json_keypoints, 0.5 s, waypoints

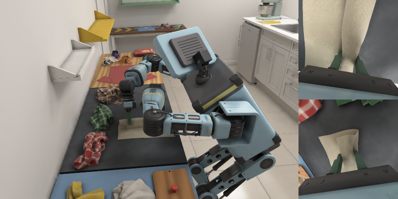R 543 -91 835, 0 34 -94, 2 -94 -34, 36. L 382 -95 824, 0 -5 -100, 2 -100 5, 37. Base. Camera 476 1108 1600, -4 -88 -46, -100 7 -4
{"right": {"points": [543.3, -132.1, 948.1, 542.8, -64.7, 844.9, 544.2, -117.4, 825.8]}, "left": {"points": [382.9, -88.8, 943.6, 383.0, -123.4, 825.2, 381.9, -66.4, 822.3]}, "base": [0.0, 0.0, 0.000]}

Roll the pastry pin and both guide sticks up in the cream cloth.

{"right": {"points": [542.9, -97.9, 957.4, 543.2, -56.3, 841.8, 544.6, -109.2, 835.0]}, "left": {"points": [381.5, -57.5, 941.6, 383.0, -115.4, 833.1, 382.1, -63.3, 818.7]}, "base": [0.0, -0.1, 0.000]}
